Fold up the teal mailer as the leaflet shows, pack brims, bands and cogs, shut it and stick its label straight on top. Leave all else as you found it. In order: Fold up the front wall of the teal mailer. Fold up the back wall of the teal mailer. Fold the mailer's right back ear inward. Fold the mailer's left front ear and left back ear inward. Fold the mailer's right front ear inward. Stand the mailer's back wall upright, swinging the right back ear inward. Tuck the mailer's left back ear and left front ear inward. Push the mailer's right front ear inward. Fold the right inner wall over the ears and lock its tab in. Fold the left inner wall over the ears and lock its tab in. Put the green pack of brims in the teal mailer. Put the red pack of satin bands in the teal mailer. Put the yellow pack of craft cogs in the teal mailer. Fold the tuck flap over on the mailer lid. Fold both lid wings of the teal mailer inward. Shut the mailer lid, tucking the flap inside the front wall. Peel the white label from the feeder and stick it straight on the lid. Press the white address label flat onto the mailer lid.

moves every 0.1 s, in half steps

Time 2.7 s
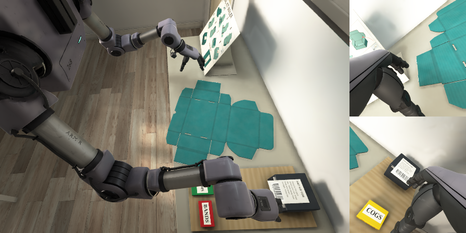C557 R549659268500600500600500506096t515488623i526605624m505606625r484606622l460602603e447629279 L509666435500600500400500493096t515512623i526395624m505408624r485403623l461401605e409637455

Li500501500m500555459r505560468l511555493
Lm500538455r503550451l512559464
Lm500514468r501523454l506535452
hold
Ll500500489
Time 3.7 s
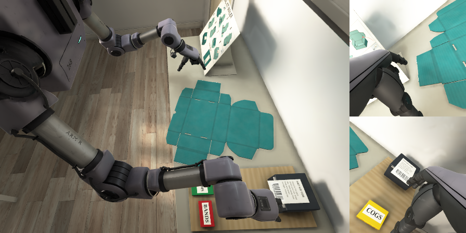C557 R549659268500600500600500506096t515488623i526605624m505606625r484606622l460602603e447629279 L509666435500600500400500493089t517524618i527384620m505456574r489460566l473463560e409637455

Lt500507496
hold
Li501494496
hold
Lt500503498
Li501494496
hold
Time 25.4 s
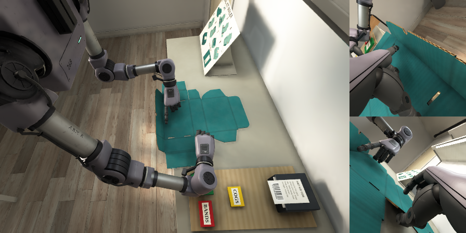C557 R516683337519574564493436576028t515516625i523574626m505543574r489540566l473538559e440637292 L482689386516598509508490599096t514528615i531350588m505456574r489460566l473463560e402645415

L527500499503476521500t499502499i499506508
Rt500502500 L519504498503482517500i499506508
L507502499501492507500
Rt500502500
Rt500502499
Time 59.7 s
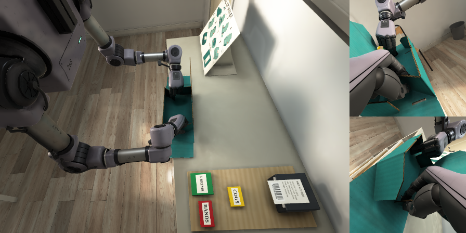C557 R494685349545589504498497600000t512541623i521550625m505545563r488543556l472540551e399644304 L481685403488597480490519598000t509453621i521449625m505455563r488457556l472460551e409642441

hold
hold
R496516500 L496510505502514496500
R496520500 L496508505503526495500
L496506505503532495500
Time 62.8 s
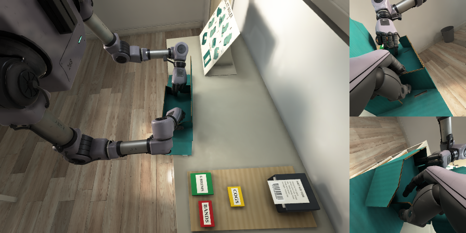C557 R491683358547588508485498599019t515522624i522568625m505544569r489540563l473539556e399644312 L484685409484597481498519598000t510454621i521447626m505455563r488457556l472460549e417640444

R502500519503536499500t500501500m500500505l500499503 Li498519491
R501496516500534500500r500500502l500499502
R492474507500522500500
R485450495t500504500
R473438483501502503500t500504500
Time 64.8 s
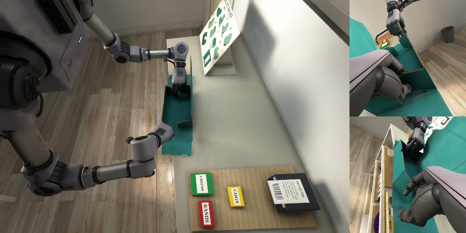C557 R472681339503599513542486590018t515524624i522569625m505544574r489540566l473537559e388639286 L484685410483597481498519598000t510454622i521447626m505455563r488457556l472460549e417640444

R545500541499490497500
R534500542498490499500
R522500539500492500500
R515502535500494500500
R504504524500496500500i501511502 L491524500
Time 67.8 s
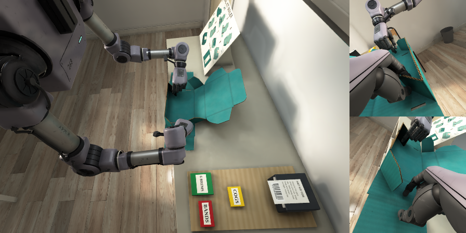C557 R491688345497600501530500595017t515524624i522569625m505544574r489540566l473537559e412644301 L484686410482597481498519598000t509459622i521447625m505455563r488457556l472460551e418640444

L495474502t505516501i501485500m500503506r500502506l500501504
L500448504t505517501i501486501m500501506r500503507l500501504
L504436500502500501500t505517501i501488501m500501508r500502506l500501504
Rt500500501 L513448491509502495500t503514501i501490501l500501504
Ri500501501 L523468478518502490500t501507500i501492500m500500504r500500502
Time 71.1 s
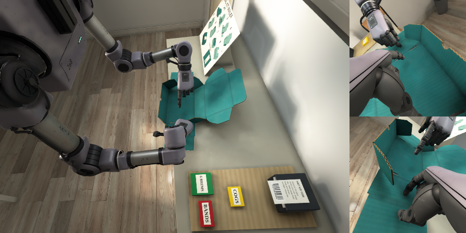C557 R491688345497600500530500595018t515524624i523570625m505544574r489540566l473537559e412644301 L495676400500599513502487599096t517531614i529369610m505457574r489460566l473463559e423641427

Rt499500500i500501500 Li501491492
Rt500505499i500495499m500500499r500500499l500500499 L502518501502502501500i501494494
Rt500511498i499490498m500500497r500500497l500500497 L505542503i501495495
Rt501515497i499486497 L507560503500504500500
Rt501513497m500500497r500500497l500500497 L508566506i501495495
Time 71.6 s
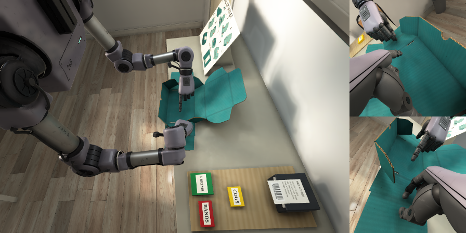C557 R491688344497600500530501595005t515531623i522559623m505544571r489540563l473537557e412644301 L496685400499599514504486599096t517530615i530360601m505457574r489460566l473463559e424641427

Rt500495501i501508502m500500503r500500503l500500503 L508556506500502500500i501496495
Rt499488502r500500503 L503544503i501496495
R497498501t499486503 L500534500i501496495
R496484498t499486503i501508502 L498532499i501496494
R497460488t499490501i500505501 L496528498i501496494
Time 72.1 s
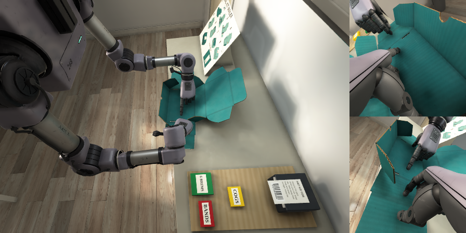C557 R490686345497600500530500595022t515520625i522570626m505544575r489540566l473537560e412644301 L498694400499599512505488599096t518532613i531353593m505457574r489460566l473463559e425641427

R498434475t500499500i500501500 Li501496495
R496440474t500504499i500499500 L494522499i500496494
R496468485t501505500 Lt499497502
Rt500504500 Lt499496503i500504506
Rt500502500 Lt499494504i499508512
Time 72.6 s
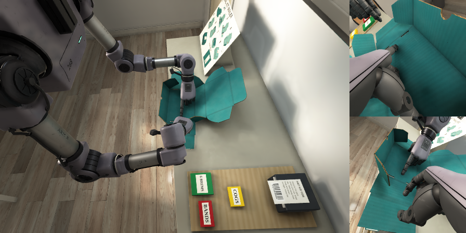C557 R490676341498600501530500595018t515523625i522569626m505544575r489540566l473537560e413643295 L498695400500599515505485599096t518533613i531348585m505457574r489460566l473463559e425641426

Lt500492505i499509513
hold
hold
R499500502
hold
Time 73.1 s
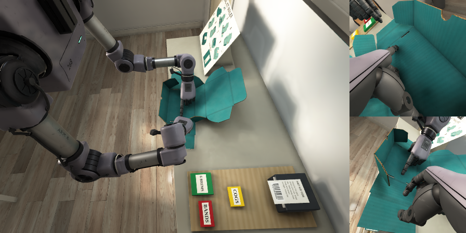C557 R490676341498600501530500595018t515524625i522569626m505544575r489540566l473537560e413643295 L498694400500599514505486599096t518533612i531350587m505457574r489460566l473463559e425641426

hold
hold
R493478477 L491516491
R489456453 L488516479498496499500
R485442436 L483516461497492501500
R484442435 L479518451499490502500t500496503i499509512
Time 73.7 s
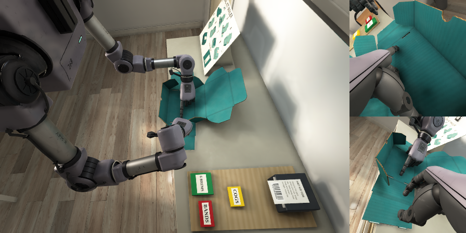C557 R489669334498600501530500595018t515524625i522569626m505544575r489540566l473537560e414641285 L497694397499599513502487599096t517534612i531351589m505457574r489460566l473463559e423642424

R485444436 L478518443502490501500i499509512
R487450441 L478518442502490501500t501494504i499510512
R491468463 L478518443502490501500t501493505
R494488484 L479518446502490501500t502492506i499510512
L479518455504492500500t502491506
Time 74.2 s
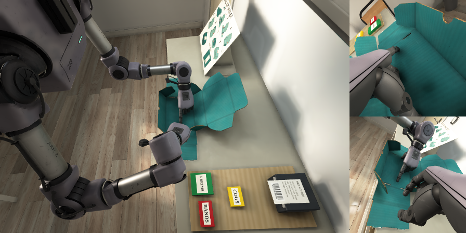C557 R487659323498600501530500595018t515524625i522569626m505544575r489540566l473537560e415634269 L494694384498599512495488599096t517534612i531353592m505457574r489460566l473463559e419642414

L480520462504492500500
L483520475
hold
hold
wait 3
R497500497
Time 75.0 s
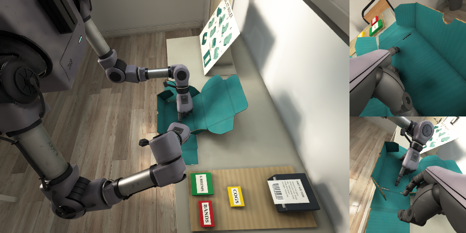C557 R487659323498600501530500595018t515524625i522569626m505544575r489540566l473537560e415634269 L493694379499599511492489599096t517534612i531353593m505457574r489460566l473463559e417642410

R498500495
hold
hold
hold
R506506505504490491500t500501500i500499500 L488520497504498495500
R518510513511478481500t500507499i499493499m500500499r500500499l500500499 L488520497505498489500
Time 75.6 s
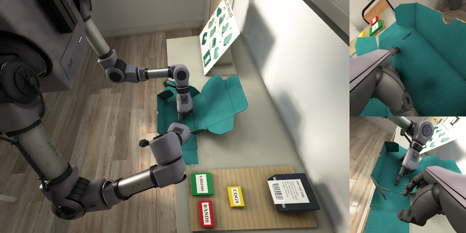C557 R488659323500600502528498596018t515524625i522569626m505544575r489540566l473537560e415634269 L493694379500599511491489599096t517534612i531353593m505457574r489460566l473463559e416643410

R523514517515472476500t500502500i500498500r500499500 L487520499507498485500
R526512516515472476500t500505499i499495499r500499500 L487518499508500484500
R523514517515472476500t500499500i500502500r500500501 L487518499508500484500
R523514517515472476500l500500501 L487520499507498485500
R523514517514472475500m500500501
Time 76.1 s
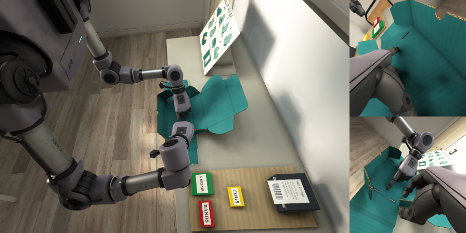C557 R495662329518597518501482598012t515527624i522566625m505544574r489540566l473537559e416637275 L493694379514598512489490599096t515534612i531353593m505457574r489460566l473463559e409643409

R526514516514472475500 L488520497
R526514516515472476500
R527516519514474478500
R531528532509482484500
R535544544503492493500
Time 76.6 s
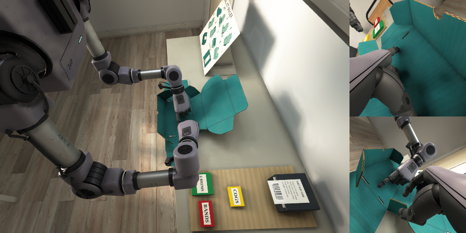C557 R504666335530589535475472593014t515527624i522567625m505544575r489540566l473537560e422639284 L493694379515598512489490599096t515534612i531353593m505457574r489460566l473463559e408643409

R530554540
R521554525
R508536510
R501514503
hold
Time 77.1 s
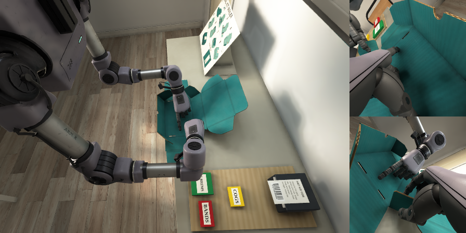C557 R509676342531588535474472592014t515527624i522567625m505544574r489540566l473537560e427641292 L493694379515598512489490599096t515534612i531353593m505457574r489460566l473463559e408643409

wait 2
Rt500503500i500498500
Rt500505500i500496500
hold
Rt500504500i500496500
Rt500503500i500496500
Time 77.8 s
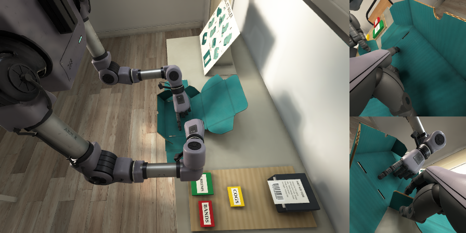C557 R509676342531588535474472593007t515532624i522563625m505544574r489540566l473537560e427641292 L493694379515598512489490599096t515534612i531353593m505457574r489460566l473463559e408643409

Rt500503500i500496500
Rt500504500i500496500
Ri500496500
Rt500504500i500496500
Rt500504500i500496500
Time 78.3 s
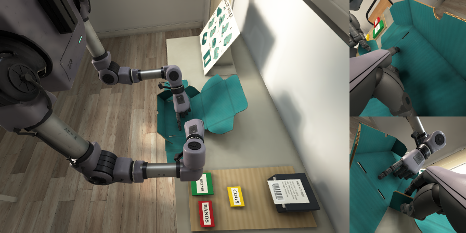C557 R509676342531588535474473593000t515537624i521557625m505544574r489540566l473537560e427641292 L493694379515598512489490599096t515534612i531353593m505457574r489460566l473463559e408643409

Rt500504500i500495500
Rt500504500i500500499
R488504501493502497500t500500499i500498500
R473508505481504493500t501512495i499486494m500500498r500500498l500500498
R460512510473510492500t503524489i498474487m500500497r500500497
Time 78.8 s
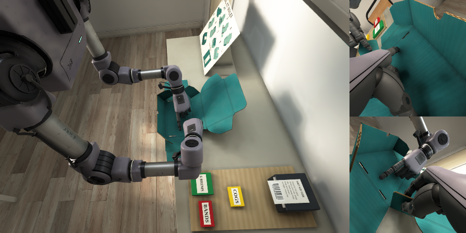C557 R507677343534589530474478594000t515540624i521554626m505544573r489540566l473537559e424641293 L493694379515598512489490599096t515534612i531353593m505457574r489460566l473463559e408643409

R458518514471516496500t505533483i497468480m500500497r500500497l500500497
R461522513477522498500m500500497r500500497
R465524515483528499500m500500497r500500497l500500498
R466530513491528496500m500500497r500500497l500500498
R466536513499528493500m500500497r500500497l500500498
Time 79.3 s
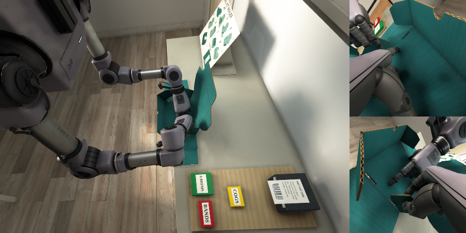C557 R500680345541591506494496600000t513542623i521553625m505544569r489540561l473537556e408644299 L493694379515598512489490599096t515534612i531353593m505457574r489460566l473463559e408643409

R470534508501520494500
R480522504501510498500t507531484m500500497r500501497l500501498
hold
Rt509531484m500500497l500501498
Rm500501498r500501499l500501498
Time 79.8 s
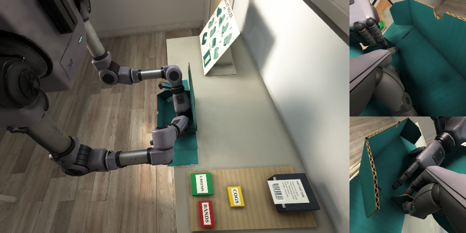C557 R497683346545589503504495600000t512541623i521552625m505544564r488541557l473538553e401644301 L493694379515598512489490599096t515534612i531353593m505457574r489460566l473463559e408643409

R489514499 L488502501t500475512i496536528
R491516500 L487472505506498501500t499472513i494552533
R491518500m500500499r500501499l500501499 L486446520503494499500t499472510
L487432542500488500500t500483503i496537516
L488422556496482500500t500495500i498516504
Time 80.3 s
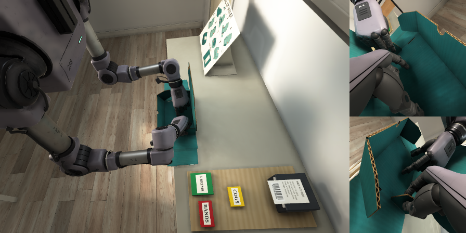C557 R497683346546589503504495600000t512542623i521552625m505545563r488543556l472540551e401644301 L491683382514598511485491598058t515503625i525403625m505457574r489460566l473463559e406644411

Rt507530484 L488414560491480500500t500497500
L486430573487476500500t500488501i499514501m500500499r500500499l500500499
L489454585485472500500t500499500i500501500m500500501r500499500l500499500
L492480593482470501500t500494500i499505500m500500499
L493490596480470500500t500505499i501494499m500500501r500500501l500500501
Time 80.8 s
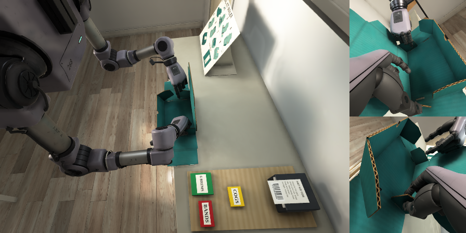C557 R497683346545589503504495600000t512542623i521552625m505545562r488543556l472540551e401644301 L489668401514599502464503593047t515496625i524412626m505457574r489460566l473462559e402643437

L493496598480468500500
L493496598480468500500
L495506588483472499500
L500524566487478499500
L507546538491486500500
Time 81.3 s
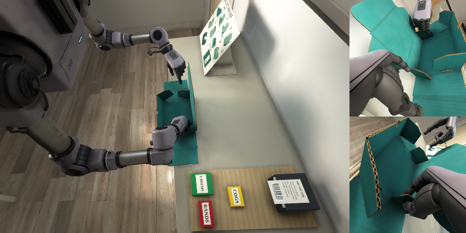C557 R497683346545589503504494600000t511542623i521552625m505545562r488543556l472540551e401644301 L489669422515598490442517580052t515499624i525408625m505457575r489460566l473462560e393633464

L514564517
L510560498498496499500
L497542483499494497500
L481524474499492497500
L476512465500488496500
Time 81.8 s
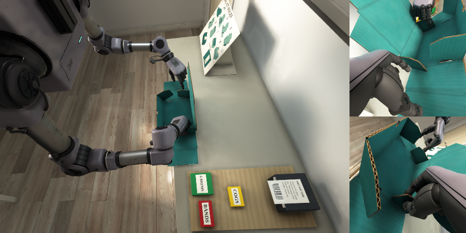C557 R497683346545589503504495600000t512542623i521552625m505545562r488543556l472540551e401644301 L490681421517598488438520576052t515499624i525408625m505457575r489460566l473462560e391636457

L477506463500486496500
L480504467498486495500
L486502469498488495500
L488502473499490493500
L492504479498492495500i500498500
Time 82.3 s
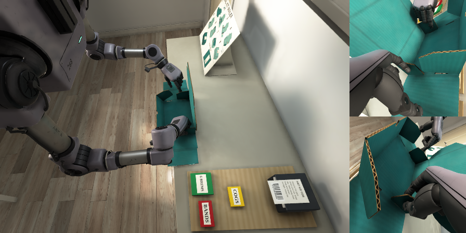C557 R497683346545589503504495600000t512542623i521552625m505545562r488543556l472540551e401644301 L486682413523597489431524568051t515499624i524411626m505457575r489460566l473462560e382638450

L494504489
L496502494i500495500
hold
Li500496499
Li500496499
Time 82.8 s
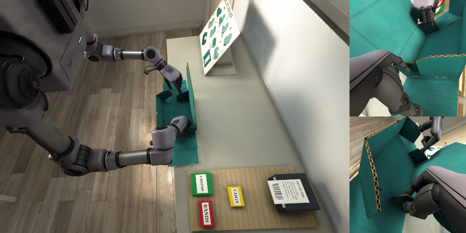C557 R497683346545589503504495600000t511542623i521552625m505545562r488543556l472540551e401644301 L486682412525596489430525566052t515500624i525409626m505457575r489460566l473462560e381638448

L498500499t500497500i500498499
L500500491t500494500i500503500
L500494485t500491500i499507500
L495468491t500489500i499509500
L486442502500502500500t500489500i499510500
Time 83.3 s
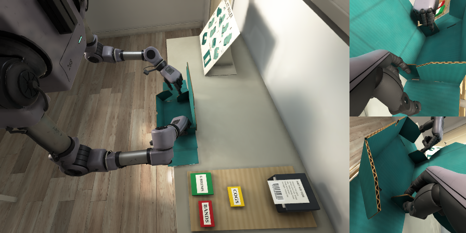C557 R497683346545589503504495600000t512542623i521553625m505545562r488543556l472540551e401644301 L486680409525596489430526566040t515491624i524415626m505457575r489460566l473462560e381639447

L475434506501508498500t500489500i499510500
L467442500501516498500t500491500i499511500
L468464494502524496500t500493500i499511500
L471484491502532496500t500494500i499505500
L473496487501536494500t500498500i500504500
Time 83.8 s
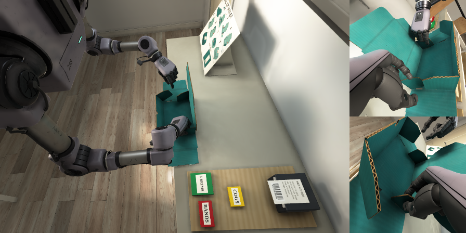C557 R497683346545589503504494600000t511542623i521552625m505545562r488543556l472540551e401644301 L479668409525596486442526577019t515477624i522431626m505457575r489460566l473462560e379635456

L475498488501538494500t500498500
L473498487503538495500t500496499i499507498m500500499r500500499l500500499
L475496488503536495500t500500501i500501500
L475496486502536496500t500499500i500498500
L475496486500536496500t500501500i500497501
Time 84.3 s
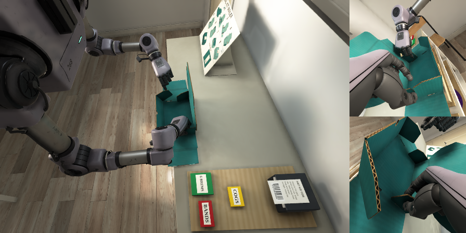C557 R497683346545589503504495600000t511542623i521552625m505545562r488543556l472540551e401644301 L473667405525595480472527592015t515475625i522434625m505457574r489460566l473462559e381636455

L479502488500534496500m500500501r500500501l500500501
L486512492502528496500
L504528495501518498500
L518544499
L522550501
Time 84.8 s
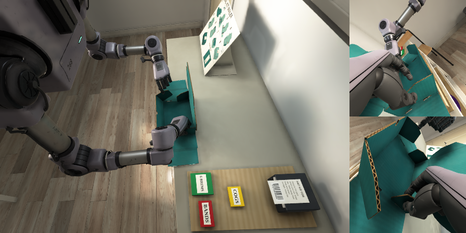C557 R497683346545589503504495600000t511542623i521552625m505545562r488543556l472540551e401644301 L473671403523594475492527596016t515475624i522433626m505457575r489460566l473462560e386638450

L521546503
L512528503
hold
hold
hold
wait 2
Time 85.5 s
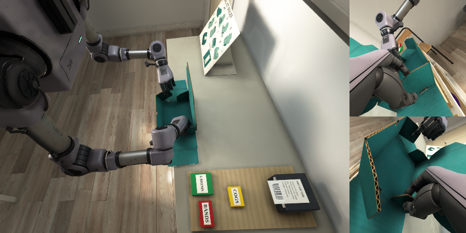C557 R497683346545589503504495600000t511542623i521552625m505545562r488543556l472540551e401644301 L476677403523594475492527596016t515475624i522433626m505457575r489460566l473462560e388640447

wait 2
Lt500497500i500504500
Lt500496500i499505500
Lt500496500i499505500
Lt500496500i499505500
Lt500497500i499505500
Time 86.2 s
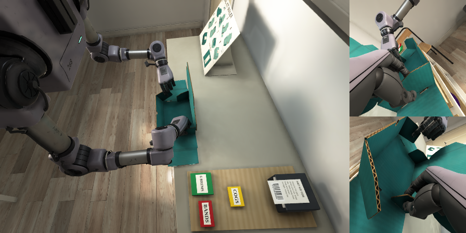C557 R497683346545589503504495600000t511542623i521552625m505545562r488543556l472540551e401644301 L476677403523594475492527596007t515470624i522439626m505457575r489460566l473462560e388640447

Lt500497500i499506500
Lt500497500i499506500
Lt500496500i499506499
Lt500496500i499506499
Lt500496500
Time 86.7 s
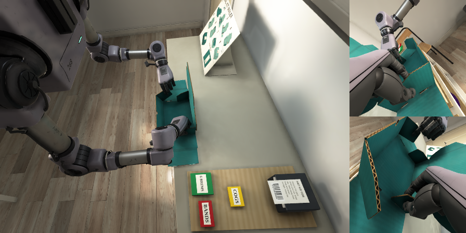C557 R497683346545589503504495600000t511542623i521552625m505545562r488543556l472540551e401644301 L476677403523594475492527596000t515465624i521448625m505457575r489460566l473462560e388640447

Lt500496500i500502500
Lt501490497i499510496m500500498r500500499l500500499
Lt502480492i498521489m500500497r500500497l500500497
Lt504472486i498529482m500500497
L501502498500502509500t503473487m500500497r500500497l500500497
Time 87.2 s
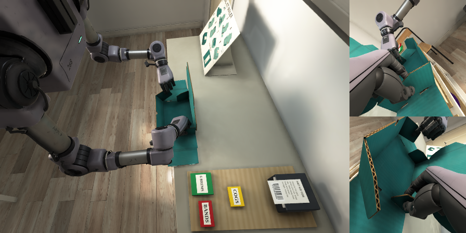C557 R497683346545589503504495600000t511542623i521552625m505545562r488543556l472540551e401644301 L476678403523594475492527596000t515462623i521449625m505457572r489460564l473462557e388640447

L508506493503504523500t503473487i497530482m500500497r500500497l500500498
L514508489502508534500t503474488m500500497r500500497l500500498
L517510488502510538500m500500497r500500497l500500498
L516512490502512538500
L513512491501516536500t505475488m500500497r500499497l500499498
